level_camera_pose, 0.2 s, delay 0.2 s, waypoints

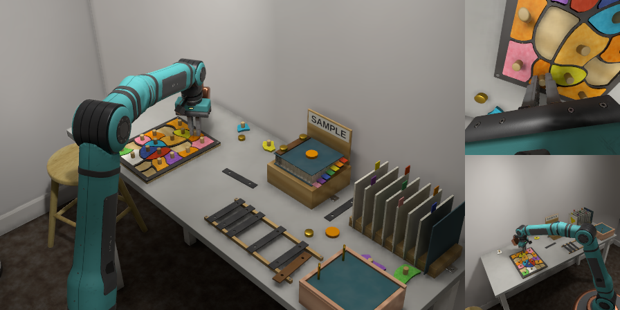R -171 1179 1792, 0 100 0, -98 0 21, 12. Base. Camera 1212, -2 58 81, 100 4 0
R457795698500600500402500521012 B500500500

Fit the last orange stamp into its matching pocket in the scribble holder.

R457795698500600500402500521026
